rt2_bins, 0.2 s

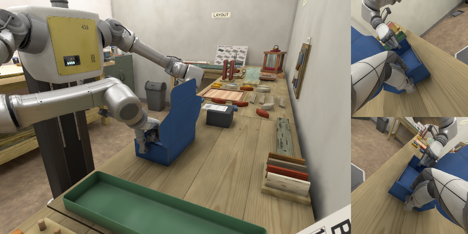R 543 -106 45, 0 5 -100, 0 100 5, 0, tips 18 39 122, 19 60 123, 7 48 68, -12 46 60. L 544 104 45, 0 -5 -100, 0 100 -5, 0, tips 18 -41 122, 20 -62 123, 7 -49 67, -11 -46 61. Base. Camera 914 -594 407, -45 81 -37, 88 48 0

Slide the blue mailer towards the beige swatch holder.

0 128 128 128 128 128 128 255 128 129 128 128 127 128 128 128 128 128 128 128 128 128 128 128 128 128 254 128 128 128 128 128 128 128 128 128 128 128 128 152 96 135
